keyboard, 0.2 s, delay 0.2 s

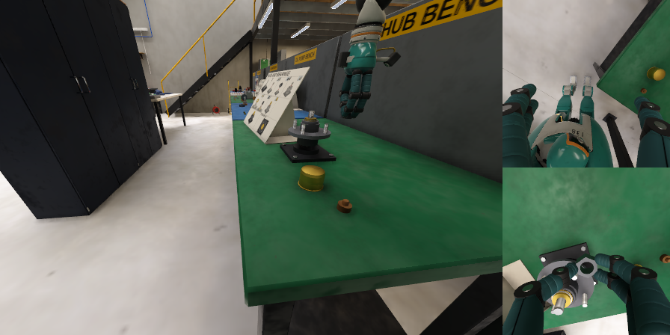R 260 67 474, 0 100 -1, -10 -1 -99, 20, tips 0 -19 145, 12 19 146, -12 17 146. L -112 -104 149, 0 100 0, 77 0 63, 126, tips 0 75 145, 12 -74 147, -12 -74 147. Camera 216, 0 45 89, 100 0 0

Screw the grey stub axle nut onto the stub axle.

R> a25 r5 w20 q3 x15 thumb 0 3 -1 index 0 -3 0 middle 0 -3 -1
